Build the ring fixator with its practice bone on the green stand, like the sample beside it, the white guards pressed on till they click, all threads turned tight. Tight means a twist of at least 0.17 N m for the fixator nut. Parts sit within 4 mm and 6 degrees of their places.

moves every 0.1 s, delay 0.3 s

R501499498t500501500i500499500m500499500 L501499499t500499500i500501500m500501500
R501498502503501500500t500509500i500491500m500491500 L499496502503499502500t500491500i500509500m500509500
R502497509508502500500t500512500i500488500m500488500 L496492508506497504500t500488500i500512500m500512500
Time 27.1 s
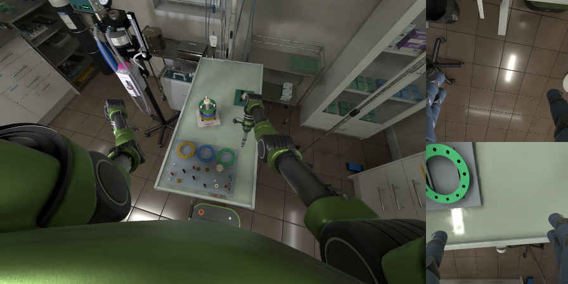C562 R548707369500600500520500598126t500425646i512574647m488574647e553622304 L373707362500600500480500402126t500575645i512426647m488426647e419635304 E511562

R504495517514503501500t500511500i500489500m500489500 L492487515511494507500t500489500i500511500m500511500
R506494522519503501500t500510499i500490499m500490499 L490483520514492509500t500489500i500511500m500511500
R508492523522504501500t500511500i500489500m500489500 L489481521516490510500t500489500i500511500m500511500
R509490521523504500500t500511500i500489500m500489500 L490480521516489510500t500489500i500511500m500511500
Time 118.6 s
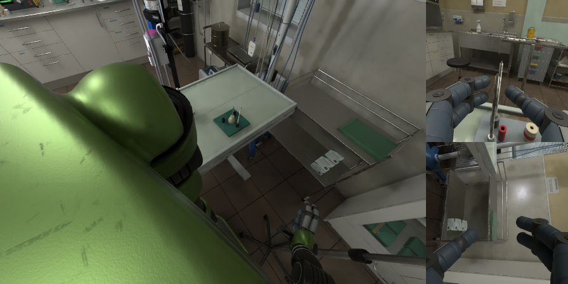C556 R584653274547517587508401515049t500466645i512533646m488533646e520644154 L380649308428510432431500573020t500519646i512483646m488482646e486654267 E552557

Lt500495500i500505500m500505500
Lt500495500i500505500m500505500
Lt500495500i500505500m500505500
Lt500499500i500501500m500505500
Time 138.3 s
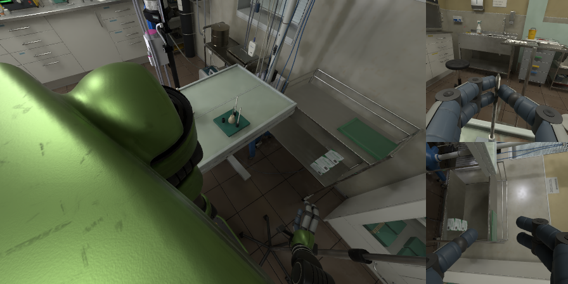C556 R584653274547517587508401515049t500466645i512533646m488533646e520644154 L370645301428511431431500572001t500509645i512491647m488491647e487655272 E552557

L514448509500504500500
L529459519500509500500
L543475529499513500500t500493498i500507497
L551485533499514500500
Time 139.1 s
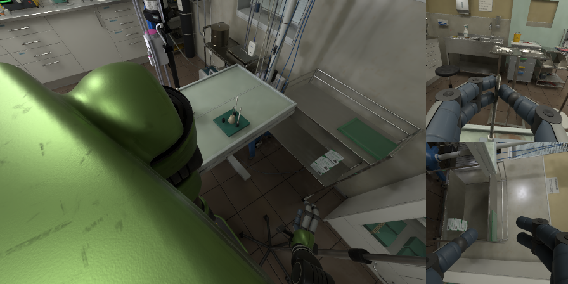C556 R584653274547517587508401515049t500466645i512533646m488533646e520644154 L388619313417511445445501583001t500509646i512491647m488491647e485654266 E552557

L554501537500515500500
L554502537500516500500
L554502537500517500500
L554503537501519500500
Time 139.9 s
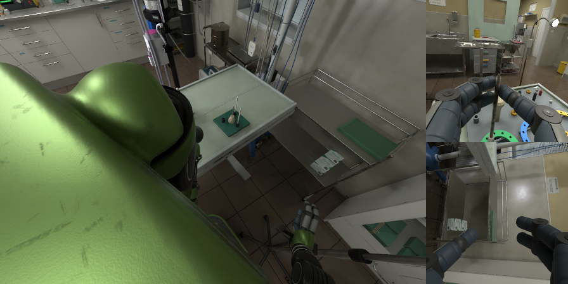C556 R584653274547517587508401515049t500466645i512533646m488533646e520644154 L423619338403511480479501598001t500509646i512491647m488491647e472653256 E552557

L552504536500522500500
L551505536500523500500
L551505536500523500500
L551505535501523500500
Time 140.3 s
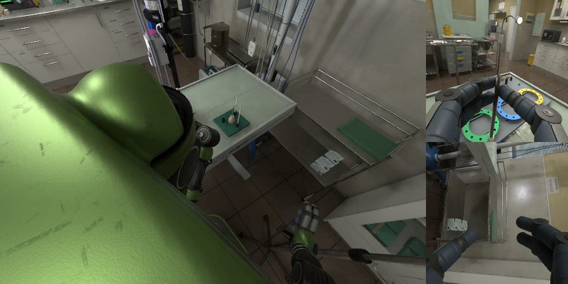C556 R584653274547517587508401515049t500466645i512533646m488533646e520644154 L442621351401511506506501600001t500509646i512491647m488491647e465653259 E552557

L551506535500523499500
L551506535500523499500
L551507536500523500500
L551507536500523500500
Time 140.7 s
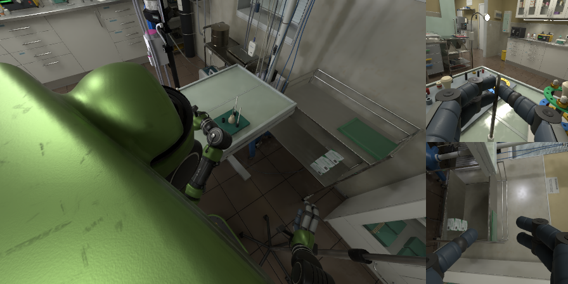C556 R584653274547517587508401515049t500466645i512533646m488533646e520644154 L462623365407511535536501593001t500509646i512491647m488491647e463654266 E552557

L551508536500523500500
L550508536500523499500
L550508536501523499500
L550509536500523499500
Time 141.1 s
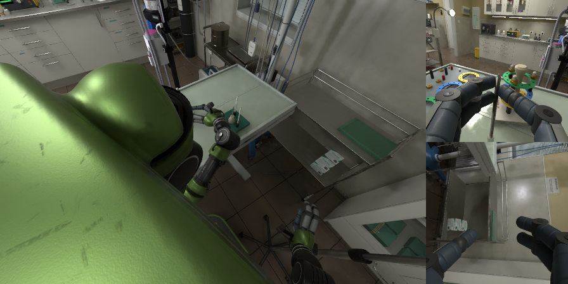C556 R584653274547517587508401515049t500466645i512533646m488533646e520644154 L480625378420511559559501580001t500509646i512491647m488491647e465655271 E552557

L550510536500524500500
L549512535500524500500
L547514534500523500500
L543517531500521499500
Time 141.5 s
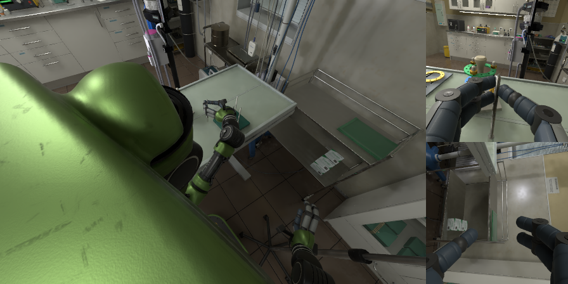C556 R584653274547517587508401515049t500466645i512533646m488533646e520644154 L498628391439512578579501562001t500509646i512491647m488491647e468656275 E552557

L531519524500516499500
L518521514500511499500
L507516506
hold
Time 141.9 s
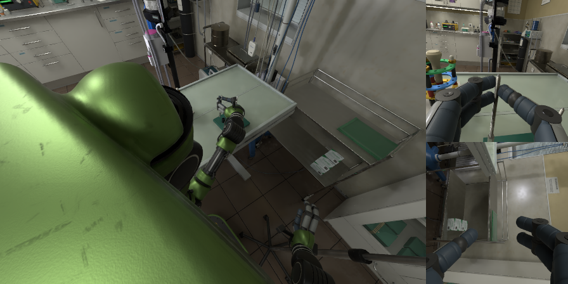C556 R584653274547517587508401515049t500466645i512533646m488533646e520644153 L514633402460512591592501540001t500509646i512491647m488491647e472656279 E552557

hold
hold
L500503500500502500500
L501505501500503500500
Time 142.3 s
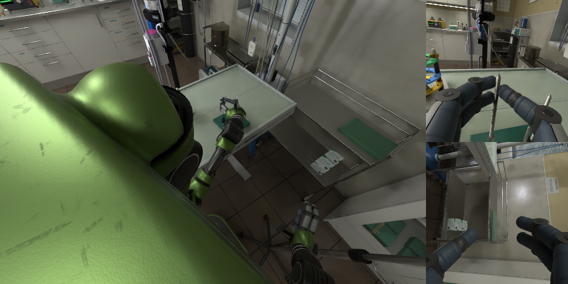C556 R584653274547517587508401515049t500466645i512533646m488533646e520644154 L516637403464512593593500536001t500509646i512491647m488491647e472656279 E552557

L501507501
L500507500
L499508500t500492496m500505498
L499508500
hold
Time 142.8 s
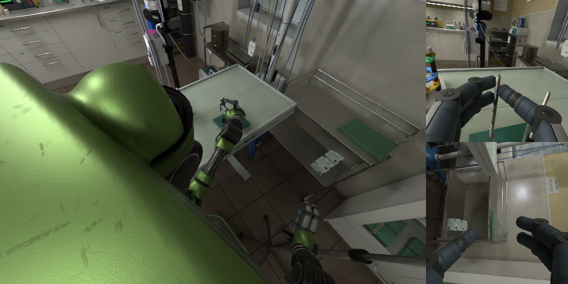C556 R584653274547517587508401515049t500466645i512533646m488533646e520644154 L517639404467512594594500533001t500509646i512491647m488491647e471656278 E552557

L500502499
hold
hold
hold
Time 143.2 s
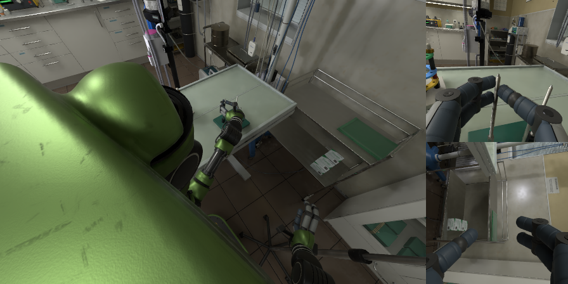C556 R584653274547517587508401515049t500466645i512533646m488533646e520644153 L517642404467512594594500533001t500509645i512491647m488491647e471656277 E552557

hold
hold
hold
L499499499
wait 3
L498503499501500500500
L498508498501500499500
L498514498
L499516499501500499500
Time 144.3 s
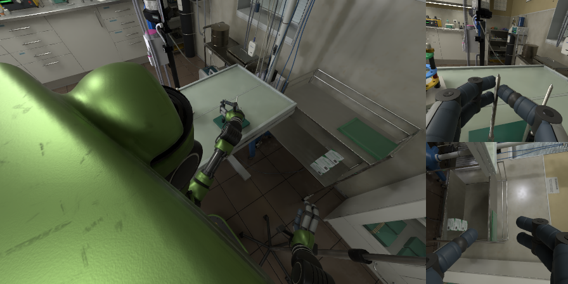C556 R584653274547517587508401515049t500466645i512533646m488533646e520644154 L517642404467512594594500533001t500509645i512491647m488491647e470656277 E552557

L499512499
hold
hold
hold
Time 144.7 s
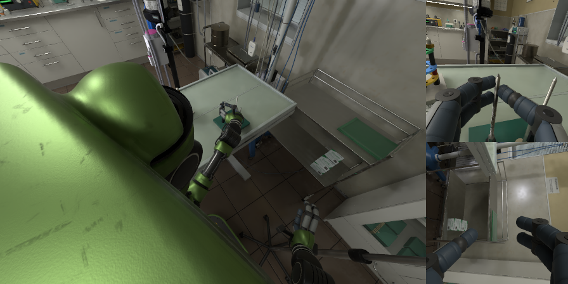C556 R584653274547517587508401515049t500466645i512533646m488533646e520644154 L516645403467511594594499533001t500509645i512491647m488491647e470656276 E552557

Lt500495498i500506498m500504499
Lt500498499i500502499m500501499
Lt500501500i500499500m500499500
Lt500502500i500498500m500498500
Lt500503500i500497500m500497500
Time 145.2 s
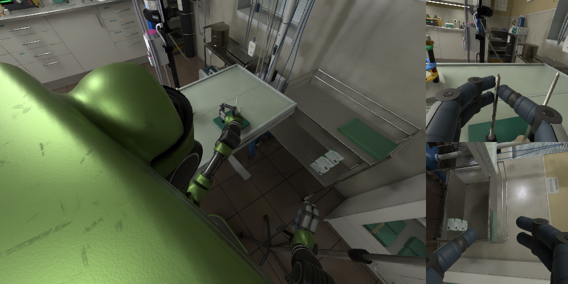C556 R584653274547517587508401515049t500466645i512533646m488533646e520644154 L516647403467511594594499533001t500509645i512491647m488490647e469656275 E552557

Lt500504500i500496500m500496500
Lt500510500i500490500m500491500
hold
hold
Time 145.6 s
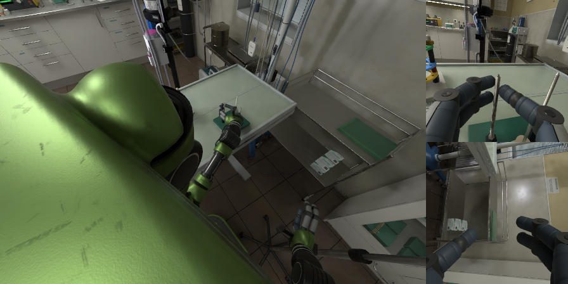C556 R584653274547517587508401515049t500466645i512533646m488533646e520644154 L516647403467511594594499533006t500512645i512489647m488488647e469656275 E552557

Li500498500
hold
Li500500499
hold
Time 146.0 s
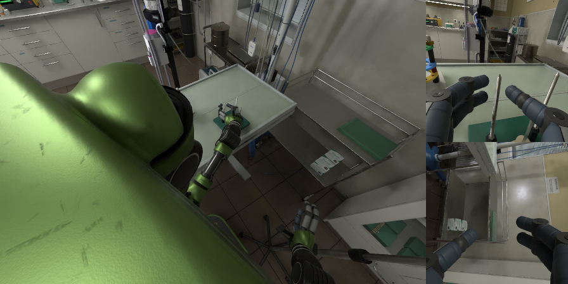C556 R584653274547517587508401515049t500466645i512533646m488533646e520644154 L516647403467511594594499533024t500521645i512480647m488480647e469656275 E552557

hold
L500497500
L500485500
L500469500
L499452499
L497444498499499500500t500502500i500498500m500498500
L487451494494495498500
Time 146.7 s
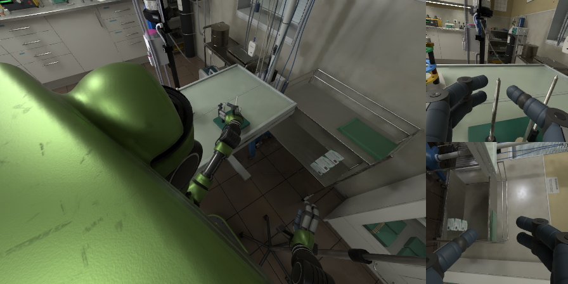C556 R584653274547517587508401515049t500466645i512533646m488533646e520644154 L516643403467511594594499534024t500521645i512480646m488480647e470656276 E552557

L475466489489490496500
L464481485486486494500
L459491483486484493500
L457496483486484492500
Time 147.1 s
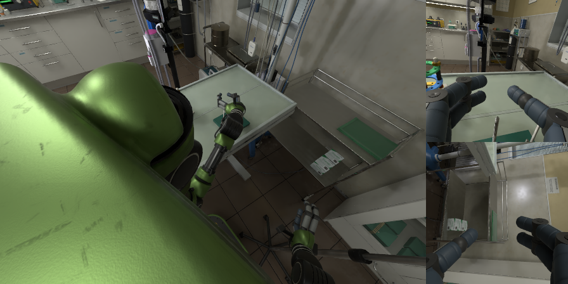C556 R584653274547517587508401515049t500466645i512533646m488533646e520644153 L512626402463517591592499538028t500523646i512478646m488478647e473656281 E552557

L456500483486484491500
L456501483486484490500
L457502483486483490500
L457503483487484490500
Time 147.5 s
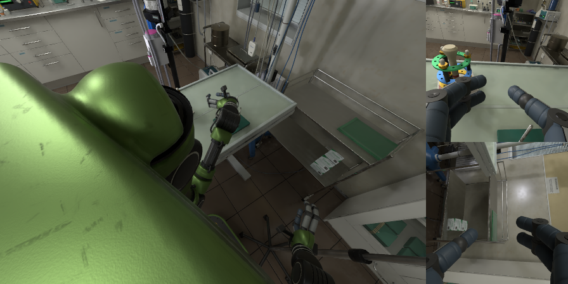C556 R584653274547517587508401515049t500466645i512533646m488533646e520644154 L499625397451534580585499553028t500523646i512478646m488478647e475656283 E552557

L457504484487484489500
L456504484488484489500
L457504484489484488500
L457506483489484488500
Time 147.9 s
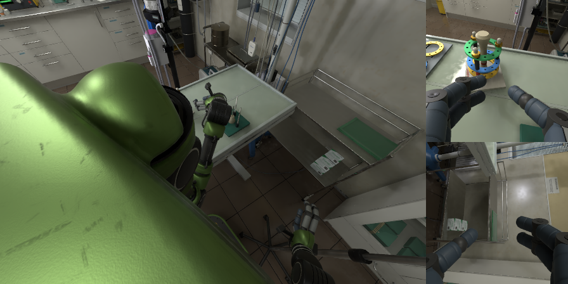C556 R584653274547517587508401515049t500466645i512533646m488533646e520644153 L484626391442552562573500568028t500523646i512478646m488478647e476656287 E552557

L456506483490484487500
L455507483490484486500
L455507483491485486500
L453508482491486485500
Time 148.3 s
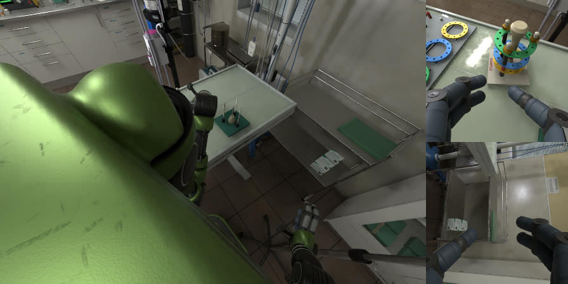C556 R584653274547517587508401515049t500466645i512533646m488533646e520644153 L468629385441569543559500581028t500523646i512478646m488478647e477656292 E552557

L451509481491487484500
L449510481492487483500
L448511480492488483500
L448512480493488482500
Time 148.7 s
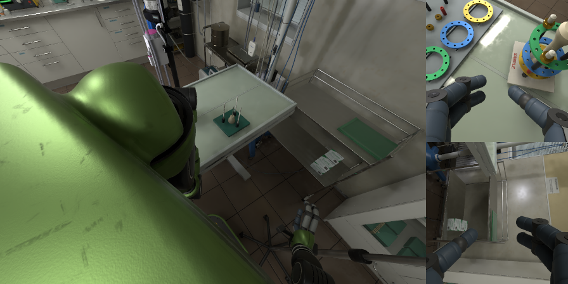C556 R584653274547517587508401515049t500466645i512533646m488533646e520644153 L450632378450584522542501591028t500523646i512478646m488478647e473655299 E552557

L449512480493488482500
L449513480494488482500
L450515480495488482500
L451517481496488482500
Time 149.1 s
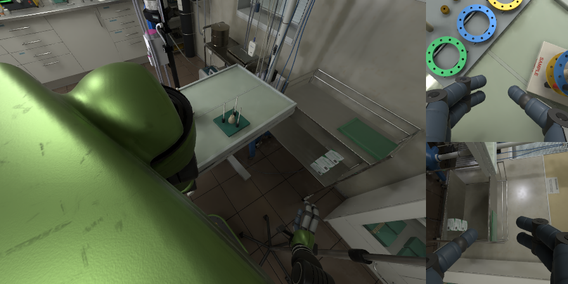C556 R584653274547517587508401515049t500466645i512533646m488533646e520644153 L432637371468594507529502596028t500523646i512478646m488478647e465653303 E552557

L455518482497489483500
L465518486498491486500
L476517490498493490500
L488511495499496494500
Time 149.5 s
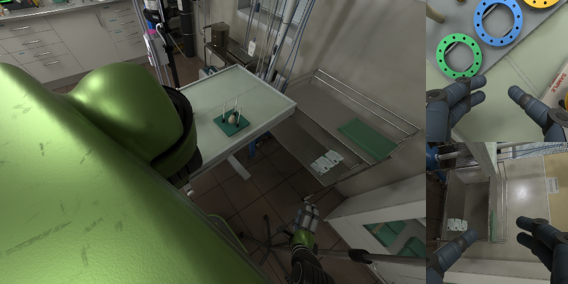C556 R584653274547517587508401515049t500466645i512533646m488533646e520644153 L416643364490599499515503599028t500523646i512478646m488478647e456652304 E552557

L496505497
hold
hold
hold
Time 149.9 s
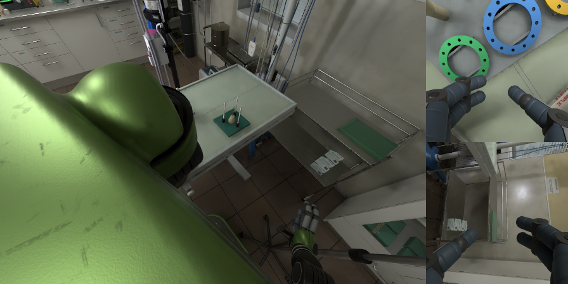C556 R584653274547517587508401515049t500466645i512533646m488533646e520644153 L410648362500600497509503600028t500523646i512478646m488478647e453651303 E552557

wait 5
L501499500 B499500504
B497500516
B495499534
B492499550
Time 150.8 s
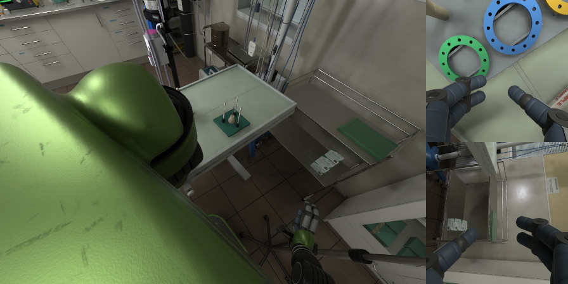C556 R584653274547517587508401515049t500466645i512533646m488533646e520644153 L410648362499600497509503600028t500523646i512478646m488478647e453651303 E552557

B490499561
B489499567
B489498568
B489499563
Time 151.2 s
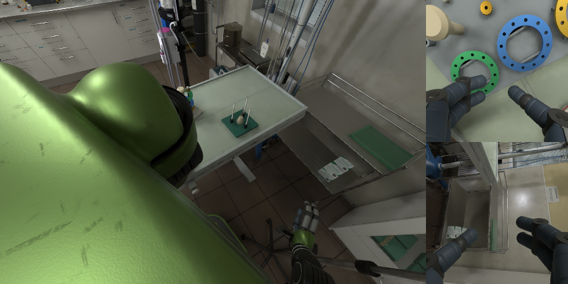C556 R584653274547517587508401515049t500466645i512533646m488533646e520644153 L410648362499600497509503600028t500523646i512478646m488478647e452651303 E552557

B491499553
B494499540
B497499523
hold
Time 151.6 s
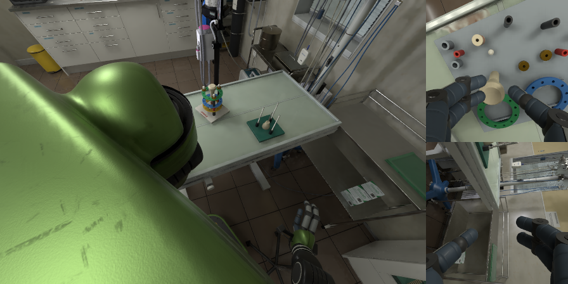C556 R584653274547517587508401515049t500466645i512533646m488533646e520644153 L410648362500600497509503600028t500523646i512478646m488478647e453651303 E552557

hold
hold
L501500499
hold
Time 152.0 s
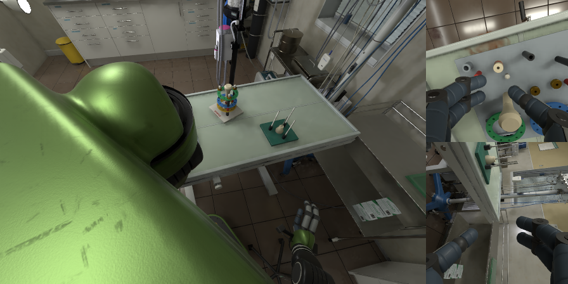C556 R584653274547517587508401515049t500466645i512533646m488533646e520644154 L410648362500600497509503600028t500523646i512478646m488478647e453651303 E552557

hold
hold
hold
R501498499 L501497499
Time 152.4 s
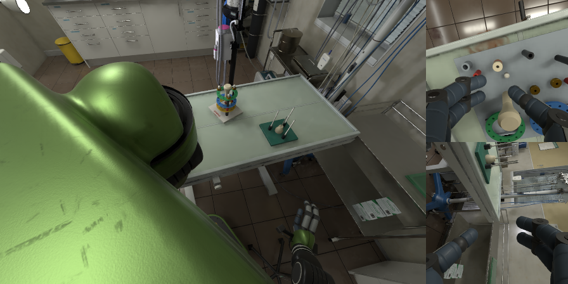C556 R584653274547517587508401515049t500466645i512533646m488533646e520644153 L410648362499600497509503600028t500523646i512478646m488478647e453651303 E552557

R500491499e500492500 L500491499e500492500
R500482499e500483500 L500482499e500483500
R500473500e501476500 L500473500e499475501
R501469499e501475501 L500468499e497472503
R501471499e500475501 L501470499e498473502
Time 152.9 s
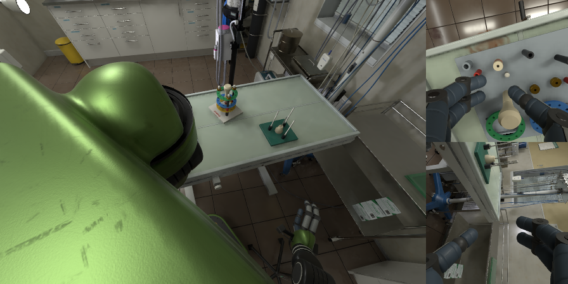C556 R584653274547517587508401515049t500466645i512533646m488533646e520645153 L410647362499600497509503600028t500523646i512478646m488478647e453652303 E552557

R501473499e500475501 L501472499e499474501
R500477500e500475500 L501476499e501475499
R500482500e500474498 L500481499e504477497
hold
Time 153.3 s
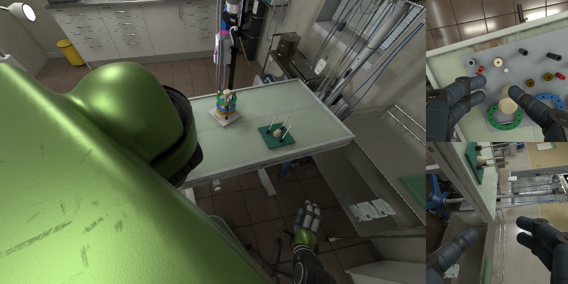C556 R584651274547517587508401515049t500466645i512533646m488533646e520644154 L410646362499600497509503600028t500523646i512478646m488478647e452651304 E552557

hold
hold
R501499499
hold
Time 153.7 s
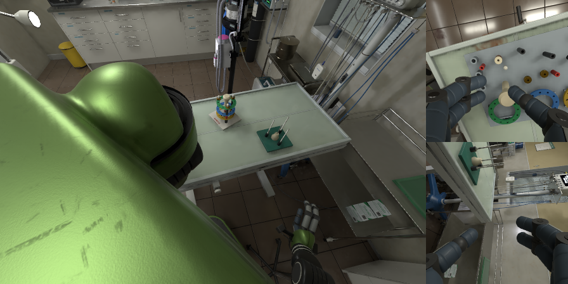C556 R584653274547517587508401515049t500466645i512533646m488533646e520644153 L410648362499600497509503600028t500523646i512478646m488478647e453651303 E552557

hold
L500514500
L500531500
L500550500500501500500
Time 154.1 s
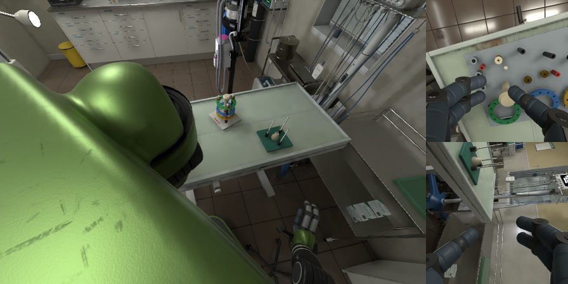C556 R584653274547517587508401515049t500466645i512533646m488533646e520644153 L410648362499600497509503600028t500523646i512478646m488478647e453651303 E552557

L500560500
L500565499500501500500
R500500499 L500564499500501500500
L500553499
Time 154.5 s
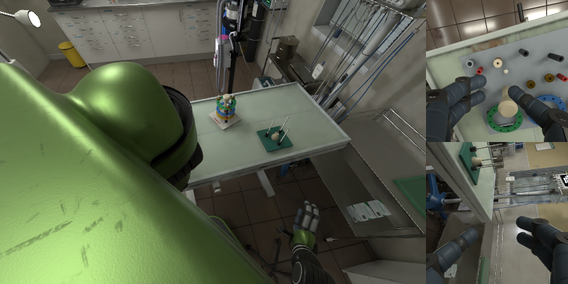C556 R584653274547517587508401515049t500466645i512533646m488533646e520644154 L410662362500600497510503599028t500523646i512478646m488478647e459654297 E552557

L500540499
L500522500
hold
hold
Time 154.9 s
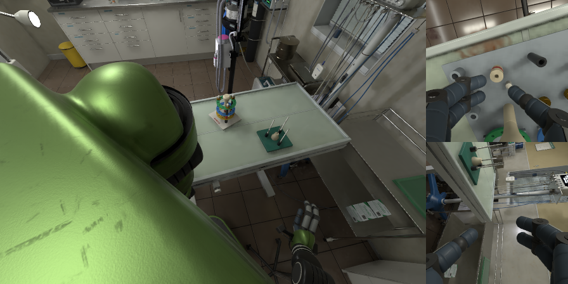C556 R584653274547517587508401515049t500466645i512533646m488533646e520644153 L409682362500600496511504599028t500523646i512478646m488478647e466656291 E552557

hold
L500505499
L499511499
L499516499
L499517499
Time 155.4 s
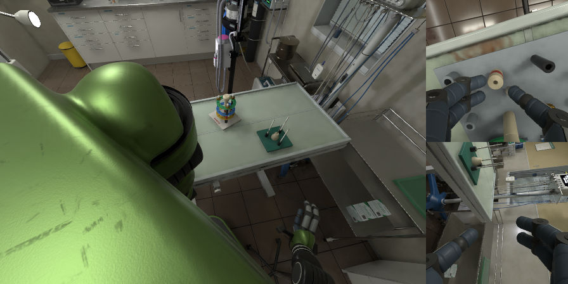C556 R584653274547517587508401515049t500466645i512533646m488533646e520644153 L409685362500600496511504599028t500523646i512478646m488478647e467656290 E552557

L500512499
hold
L500501500501501501500
Lt500496500i500504500m500505500
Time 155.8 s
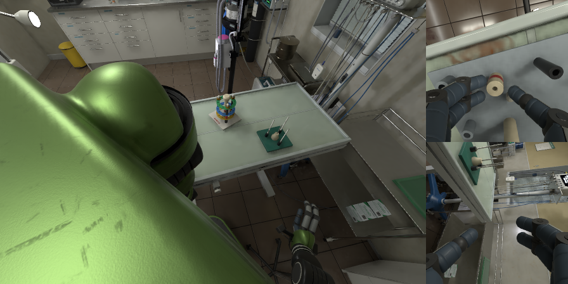C556 R584653274547517587508401515049t500466645i512533646m488533646e520644153 L409690362500600496511504599028t500523646i512478646m488478647e467656289 E552557

Lt500495500m500506500
L501499499500500500500t500495500i500504500
Lt500495500i500505500m500506500
Lt500495500m500506500
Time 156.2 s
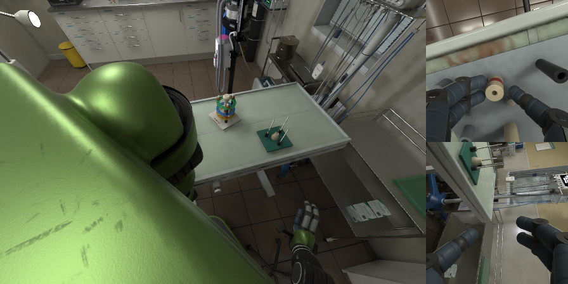C556 R584653274547517587508401515049t500466645i512533646m488533646e520644153 L409691362499600497512503599025t500522646i512479646m488480647e468656288 E552557

Lt500495500i500504500m500506500
Lt500499500i500501500m500502499
Lt500496498i500502499m500503498
Lt500493497i500505498m500506497
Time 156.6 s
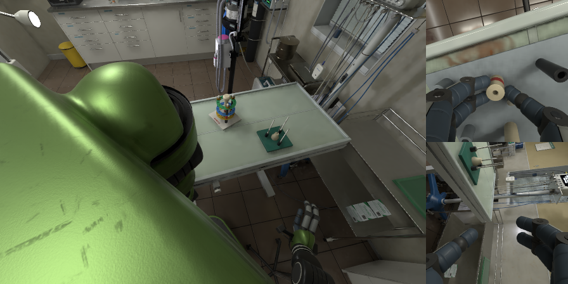C556 R584653274547517587508401515049t500466645i512533646m488533646e520644153 L409691362499600497512503599015t500516646i512484647m488486647e468656288 E552557

hold
L500498499
L500493499
L500486499
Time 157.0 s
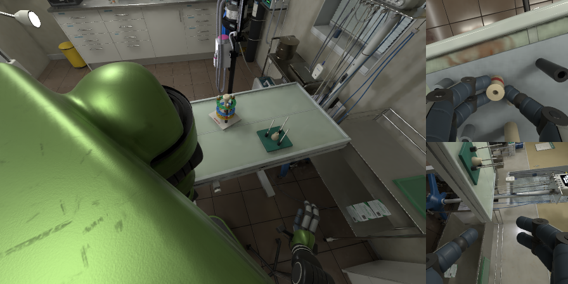C556 R584653274547517587508401515049t500466645i512533646m488533646e520644153 L409691362499600497512503599013t500515645i512484646m488486647e468656288 E552557

L500481500
L500479500
L500484500
hold
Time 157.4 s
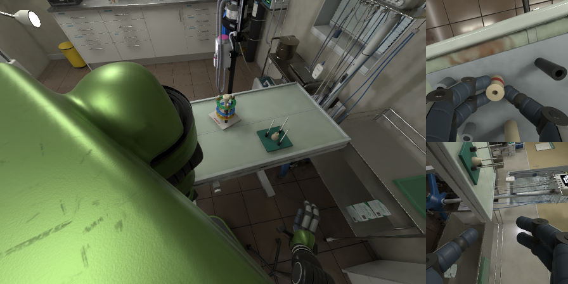C556 R584653274547517587508401515049t500466645i512533646m488533646e520644153 L409689362499600497512503599013t500515645i512484646m488486647e468656289 E552557

hold
hold
hold
L500485499
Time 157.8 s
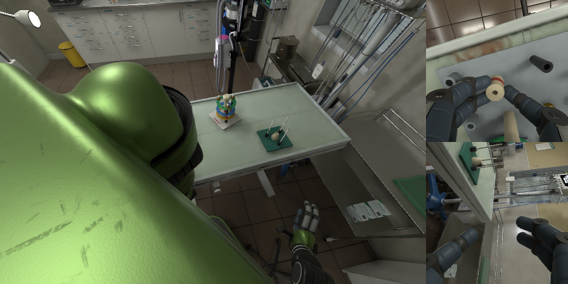C556 R584653274547517587508401515049t500466645i512533646m488533646e520644153 L409684362499600497512503599013t500515645i512484646m488486647e466656290 E552557

L502469499
L508453500500502500500
L517447501500505500500
L532450504500508500500
L546459505499510500500
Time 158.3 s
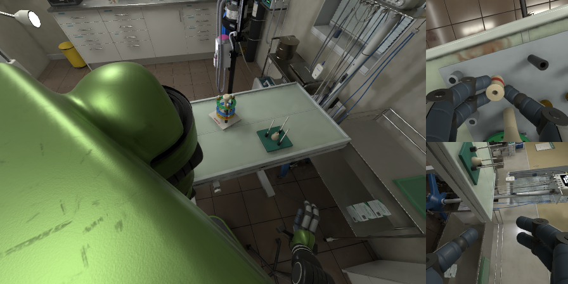C556 R584653274547517587508401515049t500466645i512533646m488533646e520644153 L409680362499600497512503599013t500515645i512484646m488486647e465655291 E552557

L557468507499510499500
L562474507500510499500
L564478507500510499500
L564481507500511500500
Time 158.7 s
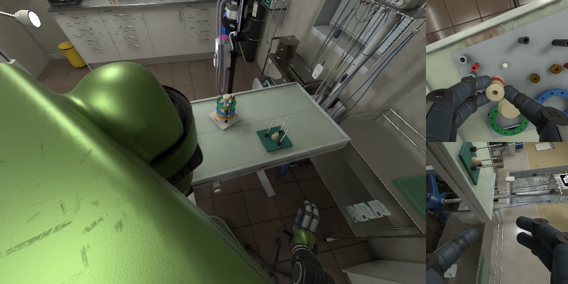C556 R584653274547517587508401515049t500466645i512533646m488533646e520644153 L419663363498600497520503598013t500515645i512484646m488486647e464655295 E552557

L564483507500511500500
L565484508500511499500
L565486508500511499500
L566487508500510499500
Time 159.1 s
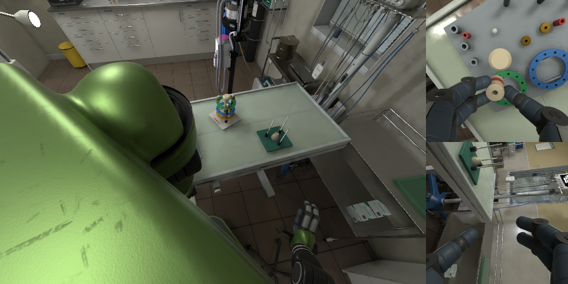C556 R584653274547517587508401515049t500466645i512533646m488533646e520644153 L443653366498600497533504594013t500515645i512484646m488486647e468655295 E552557

L566489508500510499500
L566489508500510499500
L565490508500511499500
L566491508500511499500
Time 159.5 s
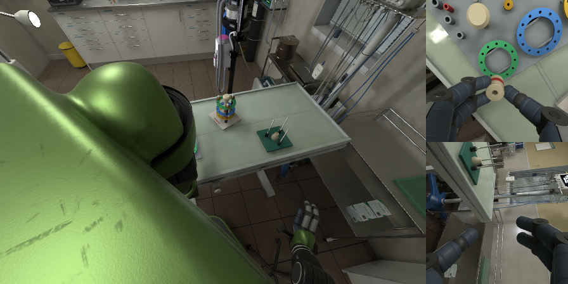C556 R584653274547517587508401515049t500466645i512533646m488533646e520644153 L463649369497600497544504590013t500515645i512484646m488486647e471655297 E552557

L566492508500511499500
L566493508500510500500
L566493508500510500500
L566494508501510499500
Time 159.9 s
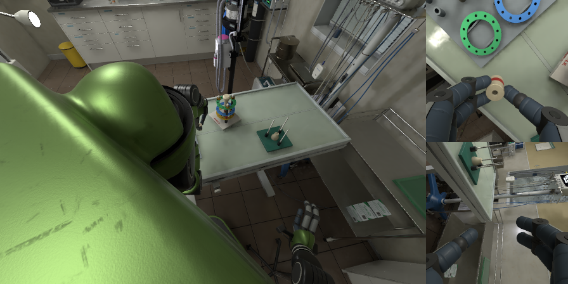C556 R584653274547517587508401515049t500466645i512533646m488533646e520644153 L489645372497600497556504582013t500515645i512484646m488486647e477654304 E552557

L566495507501511499500
L565496507500511499500
L565496507500511499500
L565496508500510499500
